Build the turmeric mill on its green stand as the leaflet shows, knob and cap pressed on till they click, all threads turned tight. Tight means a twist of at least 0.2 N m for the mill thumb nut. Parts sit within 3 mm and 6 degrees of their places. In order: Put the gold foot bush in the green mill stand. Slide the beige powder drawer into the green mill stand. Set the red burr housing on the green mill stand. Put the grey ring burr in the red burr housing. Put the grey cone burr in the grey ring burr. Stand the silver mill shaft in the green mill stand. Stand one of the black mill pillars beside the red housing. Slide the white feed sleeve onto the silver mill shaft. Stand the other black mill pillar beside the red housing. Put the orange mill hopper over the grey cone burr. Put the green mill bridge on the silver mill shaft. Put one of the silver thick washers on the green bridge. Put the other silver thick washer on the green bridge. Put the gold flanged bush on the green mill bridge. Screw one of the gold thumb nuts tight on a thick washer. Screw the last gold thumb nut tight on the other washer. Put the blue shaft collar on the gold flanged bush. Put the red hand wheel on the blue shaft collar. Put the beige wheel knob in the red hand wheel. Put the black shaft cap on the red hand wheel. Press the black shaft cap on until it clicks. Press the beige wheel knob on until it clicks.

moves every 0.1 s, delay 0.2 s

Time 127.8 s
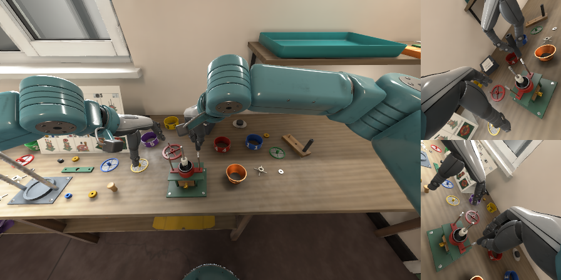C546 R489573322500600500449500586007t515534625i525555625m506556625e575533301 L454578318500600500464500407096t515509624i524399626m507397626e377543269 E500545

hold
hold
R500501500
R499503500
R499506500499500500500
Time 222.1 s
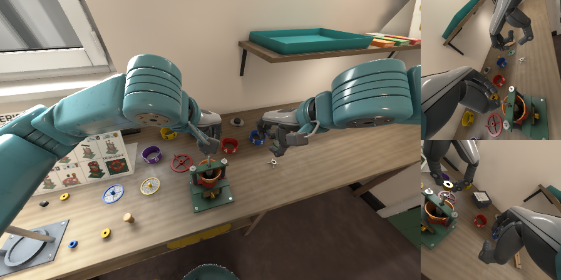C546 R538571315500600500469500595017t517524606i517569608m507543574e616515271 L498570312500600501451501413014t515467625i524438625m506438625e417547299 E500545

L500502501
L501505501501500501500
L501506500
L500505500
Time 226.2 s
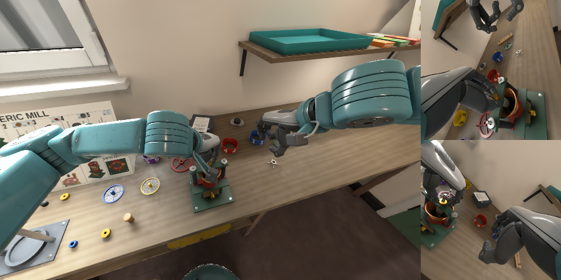C546 R538571315500600500469500595017t517524606i517569608m507543574e616515271 L498588313500600502451502413014t515467625i524438625m506438625e414557296 E500545

L500501499
hold
L499502500
L500503501
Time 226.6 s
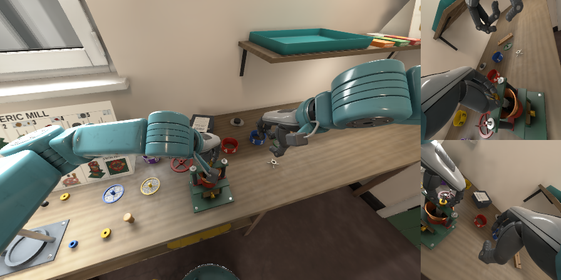C546 R538571315500600500469500595017t517524606i517569608m507543574e616515271 L498588313500600502451502413014t515467625i524438625m506438625e415557296 E500545

L500503500t500494498m500504498
L500502500t500498500i500501500m500501500
Lt500501500i500499500m500499500
Lt500501500i500498500m500498500
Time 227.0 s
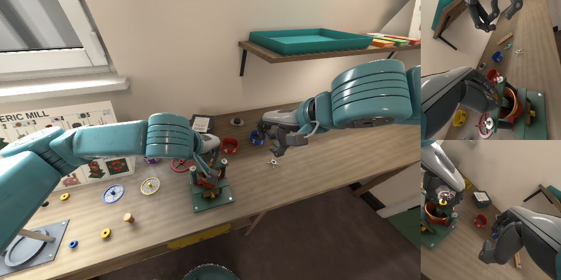C546 R538571315500600500469500595017t517524606i517569608m507543574e616515271 L498589313500600502451502413014t515467625i524438625m506438625e414558296 E500545

Lt500502500i500498500m500498500
Lt500503500i500497500m500497500
Lt500507500i500494500m500495500
Lt500509499i500494500m500495500
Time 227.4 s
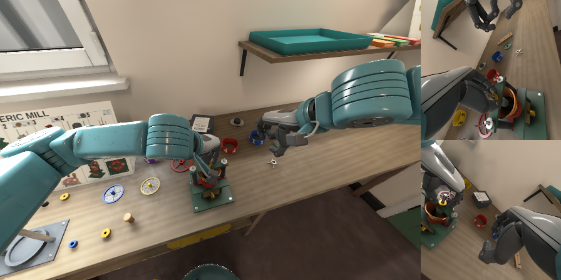C546 R538571315500600500469500595017t517524606i517569608m507543574e616515271 L498589313500600502451502413018t515469625i524436625m506436625e414558296 E500545

Lt500506499i500497500
Lt500502499
hold
Lt500499500
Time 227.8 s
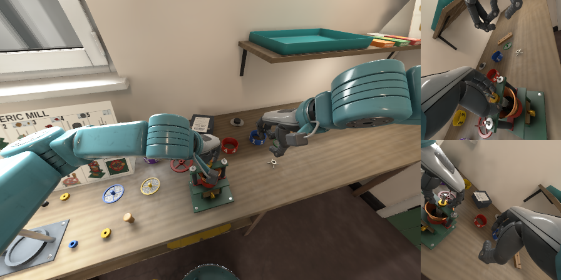C546 R538571315500600500469500595017t517524606i517569608m507543574e616515271 L498589313500600502451502413030t515476624i524431625m506431626e414558296 E500545

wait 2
Rt500499501i500501502m500500501
Rt500494509i500508511m499501512
Rt502482517i502522517m498510532
Rt499470516i506531514m499539547
Rt500471509i504527505m501560539
Rt498480501i505514500m502547520
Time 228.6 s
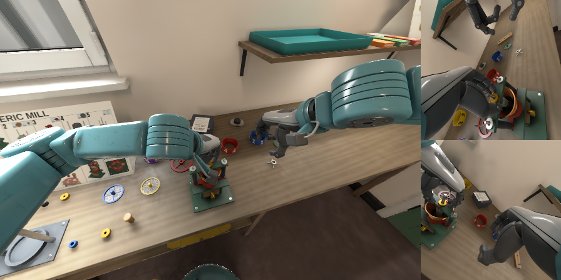C546 R538571315500600500469500595048t519508622i518591625m505552605e616515271 L498589313500600502451502413030t515476624i524431625m506431626e414558296 E500545

Rt498491499i503505499m502528503
Rt498496499m500512499 Lm501500500
Rm500508500
hold
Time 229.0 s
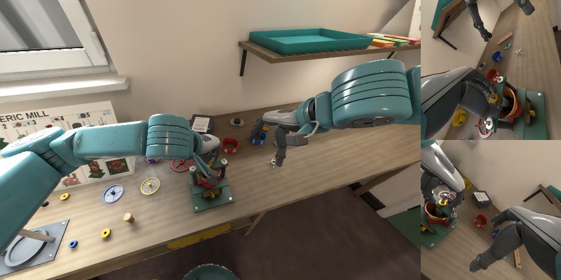C546 R538571315500600500469500595096t516489623i523606624m507600625e616515271 L498589313500600502451502413030t515476624i524431625m506431626e414558296 E500545

R495497500499501500500t500505501i500495500m500491500 L500495500
R488492499499503500500t500511501i500489500m500488500 L500487500
R483488498500504499500t500512501i500490500m500488500 L500478500
R483488498500503499500t500513500m500489500 L500472500
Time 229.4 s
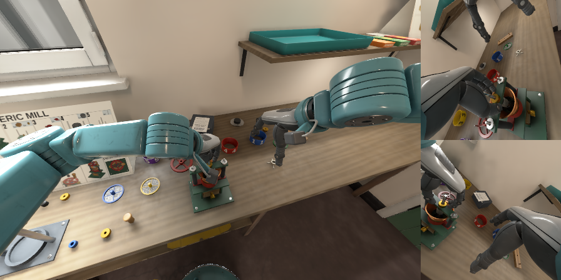C546 R537571315500600499470501595096t516490624i523600626m506601625e616515272 L498588313499600502451502413030t515476624i524431625m507431626e414557296 E500545

R488492499500502500500t499512500i500494499m500488500 L499472500500501500500t500504500i500496500m500496500e501481504
R494496500t499513500i500489500m500488500 L499475501500503500500
Rt500513500i500488500m500488500 L496481503500507500500
Rt500512500i500488500m500489500 L491487505499513500500
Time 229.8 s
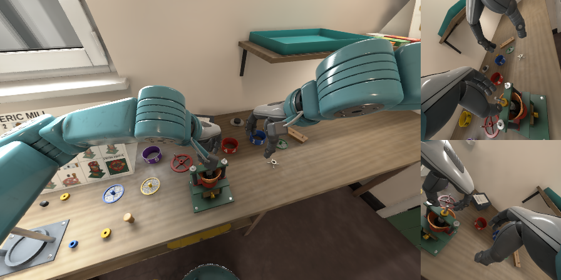C546 R531567315501600499474501597067t515506624i523590625m506586625e609510276 L498577313500600502450502413033t515477624i524429625m507429626e416551298 E500545

Rt500509500i500490500m500495500 L486493508499517500500
Rt500502500i500495500m500496500 L484497509499518500500
Rt500502500i500497500m500498500 L484499510500518500500
Ri500499500m500497500 L484500510500518500500
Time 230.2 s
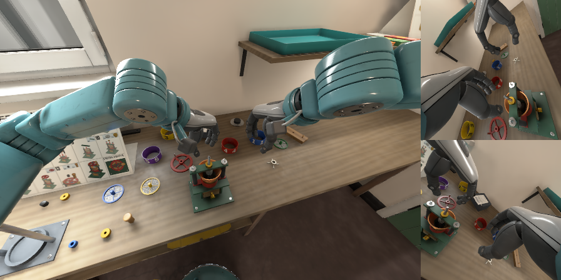C546 R531566315500600499474501597042t515519624i523575626m506575625e609510276 L493572315500600501435501424038t515480624i524427625m507427626e410549296 E500545

Rt501507499i500495499m500495499 L483501510499518500500
Rt500501500i500499500m500499500 L483501510499519500500
Rm500501500 L484501509500519500500
L484502509500518500500
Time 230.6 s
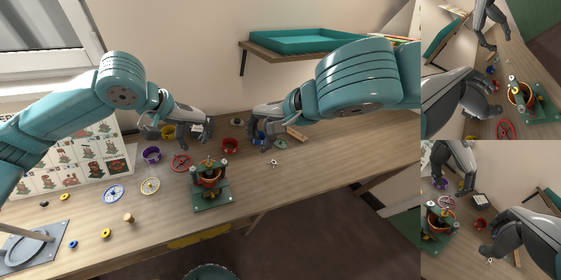C546 R531566315500600499474501597034t516523624i523571625m506571625e609510276 L486572320501600500415501447038t515480624i524427625m507427626e400551290 E500545

L485502509500517500500
L486501509500516500500
L490501506500512500500
hold
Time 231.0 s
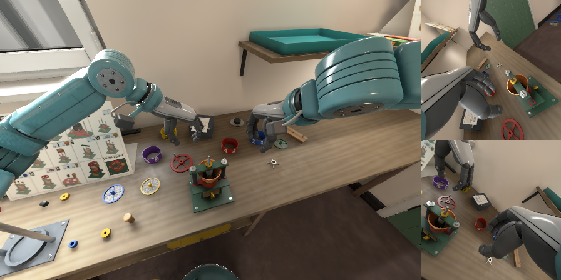C546 R531566315500600499474501597038t515521624i523573626m506573625e609510276 L480573323501600500405501469038t515480624i524427625m507427626e397552288 E500545

hold
hold
B499502500
B496509500
B492518500
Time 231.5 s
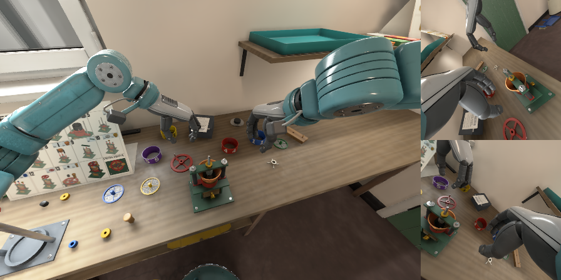C546 R531566315500600499474501597038t515521624i523573626m506573625e609510276 L478573324501600500404501474038t515480624i524427625m507427626e397553288 E500545

L497499499500500500500 B487528500
B483537501
L499500500 B480545501
B478551500
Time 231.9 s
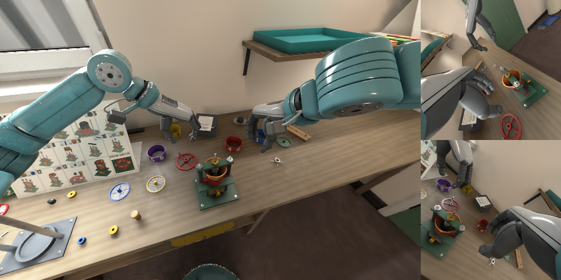C546 R531566315500600499474501597038t515521624i523573626m506573625e609510276 L478573324501600500404501474038t515480624i524427625m507427626e396552288 E500545

B476556500
B474559501
B472561501
B472561501
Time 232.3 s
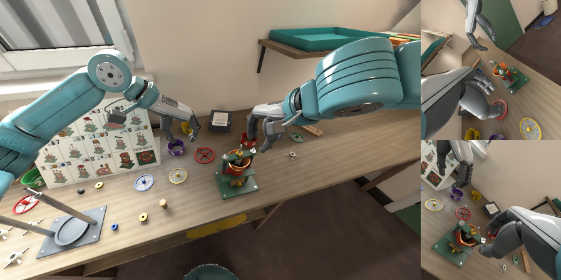C546 R531566315500600499474501597038t515521624i523573626m506573625e609510276 L478573324501600500404501474038t515480624i524427625m507427626e397552288 E500545

B473560500
B475557500
B477553501
B479547501
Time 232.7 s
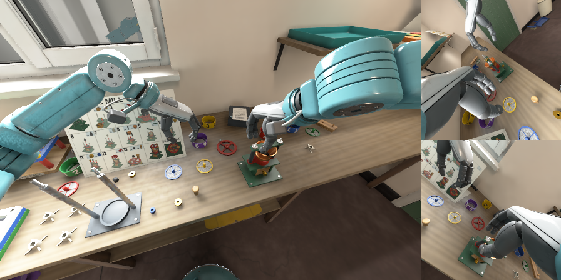C546 R531566315500600499474501597038t515521624i523573626m506573625e606510275 L478573324501600500404501474038t515480624i524427625m507427626e394552287 E500545

B482540500
B486532500
B490523500
L501500501 B494514500
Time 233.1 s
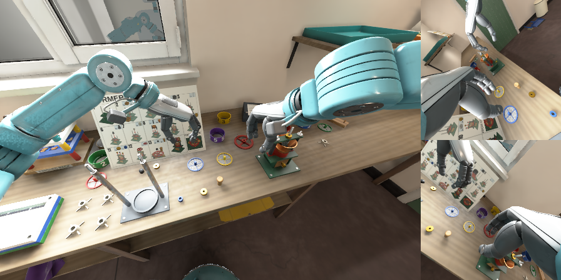C546 R531566315501600500474501597038t515521624i523573626m506573625e609510276 L478573324501600500404501474038t515480624i524427625m507427626e397553288 E500545

hold
hold
hold
hold
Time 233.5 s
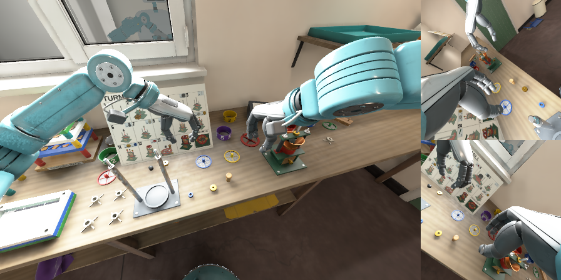C546 R531566315501600500474501597038t515521624i523573626m506573625e609510276 L478573324501600500404501474038t515480624i524427625m507427626e397552288 E500545

hold
hold
hold
R495508500 L494507504
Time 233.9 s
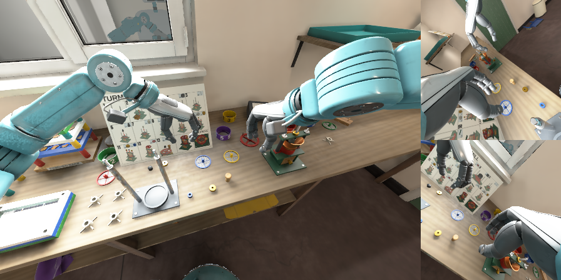C546 R531566315500600499474501597038t515521624i523573626m506573625e609510276 L478573324501600500404501474038t515480624i524427625m507427626e397552288 E500545

R488518499 L486514508
R481528499 L478522512
R477535498 L474527515
R473542498 L469533518
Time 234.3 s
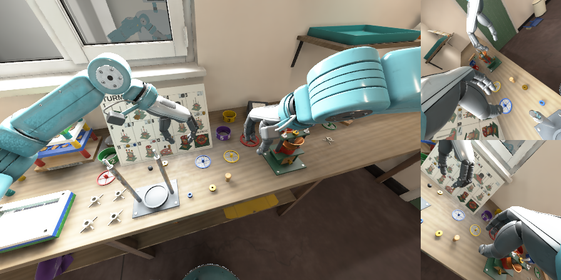C546 R528570315500600499474501597038t515521624i523573626m506573625e607511279 L476575326501600500404501474038t515480624i524427625m507427626e395554287 E500545

R470545498e465520531 L466536520
R469547498e462522529 L466539520e493505490
R470547497e462526525 L467540518500500501500e493512490
R473546498e465530521 L472541516
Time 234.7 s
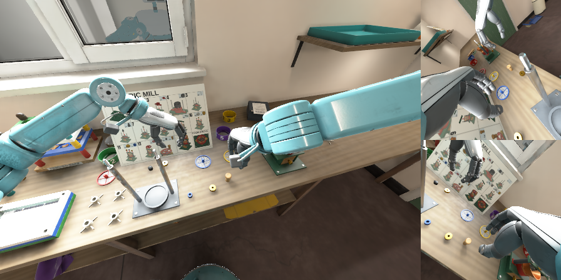C546 R516589314501600499474501597038t515521624i523573626m506573625e591520293 L462591334501600500404501474038t515480624i524427625m507427626e389560280 E500545

R475543499e469531517 L477539514
R480536498e475527512 L484534510
R485531498e481523508 L489531505
R490523500501500501500 L495524503
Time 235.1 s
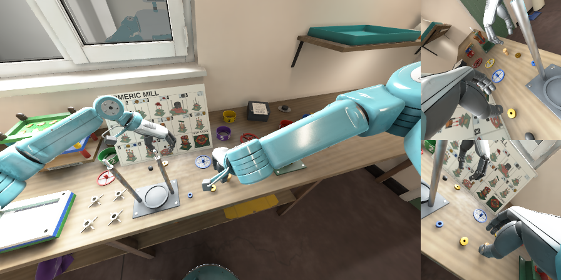C546 R506605313501600499474501597038t515521624i523573626m506573625e580529299 L451605339500600500403500474038t515480624i524427625m507427626e389564277 E500545

R494517499 L498518501
R498510499 L499510500
L500503501
hold
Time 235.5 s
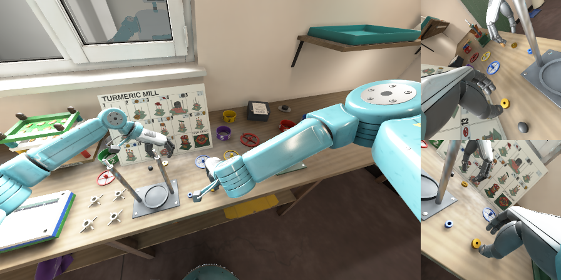C546 R501615312500600500474500597038t515521624i523573626m506573625e574537302 L448615341500600500403500474038t515480624i524427625m507427626e389568276 E500545

L500500500
hold
hold
R500507500
R501515500500499499500
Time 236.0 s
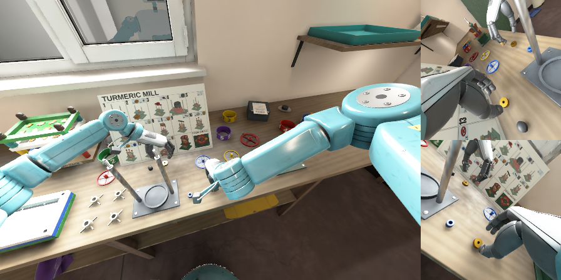C546 R501616312500600500474500597038t515521624i523573626m506573625e574538302 L448616341500600500404500474038t515480624i524427625m507427626e389568276 E500545

R501520499
R501520500
R500517500e497510500
R500512500e497506500
